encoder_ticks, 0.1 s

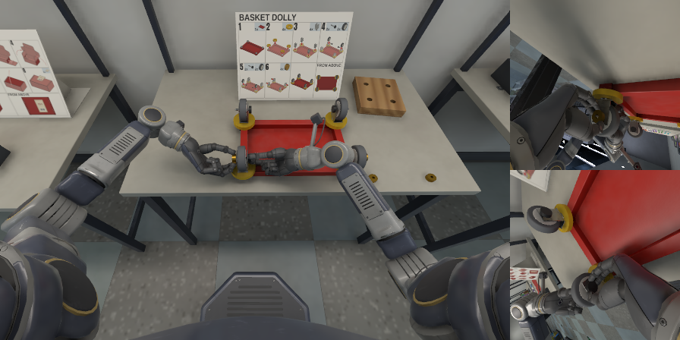R joints 52 30 -74 94 73 -61 93, 475 7 87, -2 100 0, 46 1 -89, 18, tips 14 30 124, 24 62 125, 5 63 125, -10 43 56, -22 42 51. L joints 45 57 -80 67 117 -89 126, 472 70 86, 3 -100 1, 58 2 82, 20, tips 15 -29 124, 23 -65 125, 6 -64 124, -9 -40 63, -21 -40 57. Torso joints 550. Base. Head 0 57. Camera 103 0 598, 54 0 -84, 0 -100 0
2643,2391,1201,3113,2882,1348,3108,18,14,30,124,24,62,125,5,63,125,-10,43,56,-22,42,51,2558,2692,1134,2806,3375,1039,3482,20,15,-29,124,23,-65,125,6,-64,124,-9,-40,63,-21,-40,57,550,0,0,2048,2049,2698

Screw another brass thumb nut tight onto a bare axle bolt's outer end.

2537,2488,1260,3030,2988,1222,3315,3,15,47,119,23,54,122,6,56,122,-10,43,55,-21,42,51,2659,2640,1121,2956,3236,1167,3345,5,16,-45,119,23,-59,123,5,-58,122,-9,-40,60,-20,-39,56,551,0,0,2048,2049,2698
